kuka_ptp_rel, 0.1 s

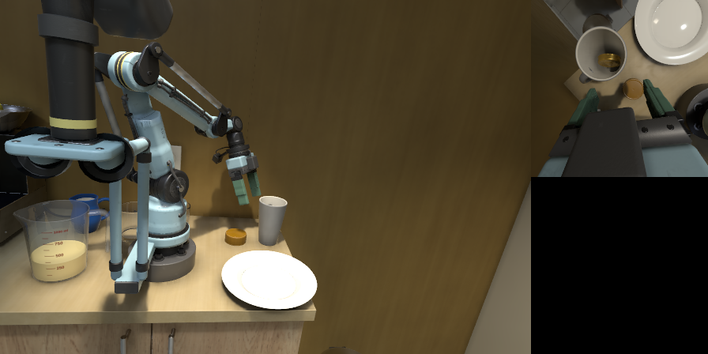R joints -51 -20 115 -22 87 82, 221 147 140, 33 -19 -92, -50 -87 0, 82. Camera 100 -675 434, 18 95 -27, 98 -16 13

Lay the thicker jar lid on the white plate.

PTP_REL {A1 2.39, A2 0.50, A3 2.68, A4 4.03, A5 0.28, A6 -2.53}
